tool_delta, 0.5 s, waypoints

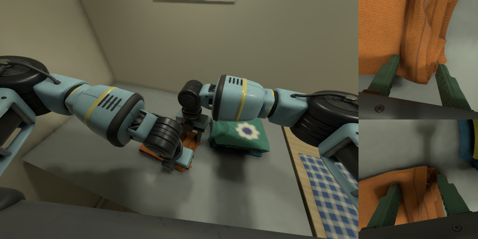R 55 435 284, 8 99 -9, 89 -11 -43, 52. L 0 435 171, 17 98 10, 90 -11 -43, 52. Base. Head 6 49. Camera 1260, 0 75 66, 100 0 0

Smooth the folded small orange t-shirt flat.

R501500507500500500499 L499500508499500500499 B500500500
